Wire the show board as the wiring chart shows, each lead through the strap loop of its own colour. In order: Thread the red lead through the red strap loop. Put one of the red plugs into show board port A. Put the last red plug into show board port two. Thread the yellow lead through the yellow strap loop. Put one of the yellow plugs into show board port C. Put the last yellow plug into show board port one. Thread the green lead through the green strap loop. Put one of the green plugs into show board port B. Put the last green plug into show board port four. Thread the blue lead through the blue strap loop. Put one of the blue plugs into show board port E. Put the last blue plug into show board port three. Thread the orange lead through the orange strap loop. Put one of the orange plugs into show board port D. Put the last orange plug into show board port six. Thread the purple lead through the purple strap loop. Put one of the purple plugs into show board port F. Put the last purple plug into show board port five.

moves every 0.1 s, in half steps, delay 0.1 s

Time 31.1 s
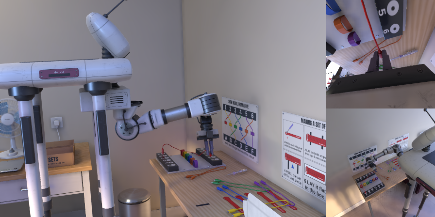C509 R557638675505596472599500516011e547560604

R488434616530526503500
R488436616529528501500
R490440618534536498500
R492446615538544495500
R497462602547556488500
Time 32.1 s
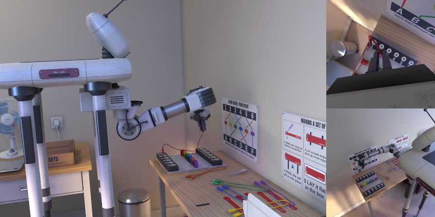C509 R555618725525592530579499438011e544554617

R509550512541554451500e501536539
R508558500535540450500e498534548
R504564493528528456500e493530553
R504562493520520464500e491534554
R501552496513514476500
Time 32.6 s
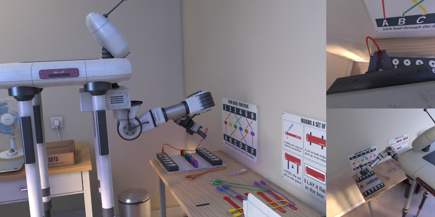C509 R557630728570561536545500411011e544561627

R500542498507510486500
R500524498
hold
hold
R500500500500500500500
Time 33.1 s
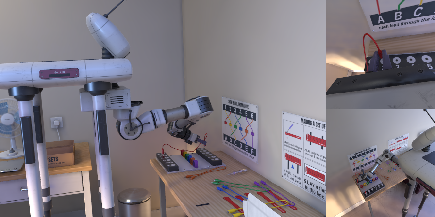C509 R557638727580550534539500408011e543567634

hold
R500508500
R500518498500500498500
R500528498501500498500
R500528498501500498500
R498526499
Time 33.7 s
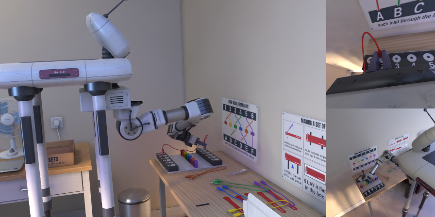C509 R557642727580549534539500408011e543570634

R498524500
R500526500
R500530500
R502530500
hold
